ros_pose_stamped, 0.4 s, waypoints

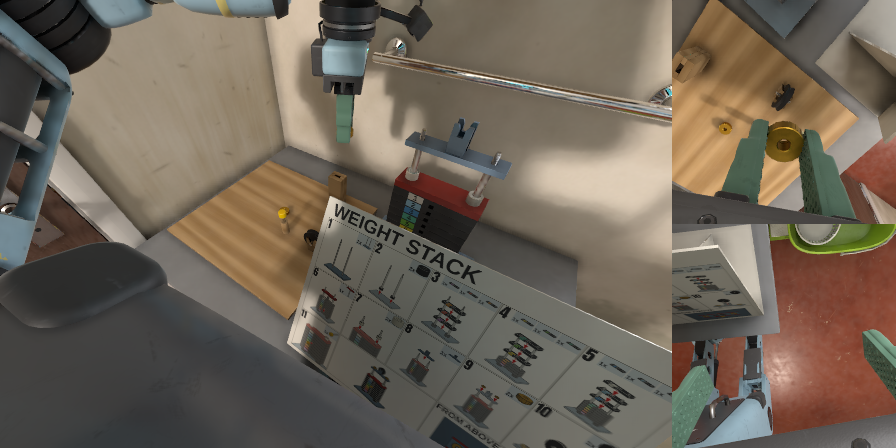R 280 -292 368, 0 0 -100, 0 -100 0, 110. L 516 195 317, -1 1 -100, -95 -33 0, 24. Base. Head 27 48. Camera 173 36 514, 60 30 -74, 45 -89 0
right_pose: {position: {x: 0.2796, y: -0.2920, z: 0.3678}, orientation: {x: -1.000, y: 0.000, z: 0.002, w: 0.001}}
right_gripper: {position: 0.1100}
left_pose: {position: {x: 0.5159, y: 0.1949, z: 0.3170}, orientation: {x: -0.814, y: 0.581, z: 0.007, w: 0.002}}
left_gripper: {position: 0.0241}
base: {forward: 0.0000, left: 0.0000, turn_left: 0.000}
head: {pan: 0.471, tilt: 0.838}

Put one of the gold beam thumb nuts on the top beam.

right_pose: {position: {x: 0.2798, y: -0.2920, z: 0.3678}, orientation: {x: -1.000, y: 0.000, z: 0.002, w: 0.002}}
left_pose: {position: {x: 0.5764, y: 0.1170, z: 0.3278}, orientation: {x: -0.817, y: 0.577, z: 0.004, w: 0.007}}
left_gripper: {position: 0.0000}
base: {forward: 0.0000, left: 0.0001, turn_left: 0.000}
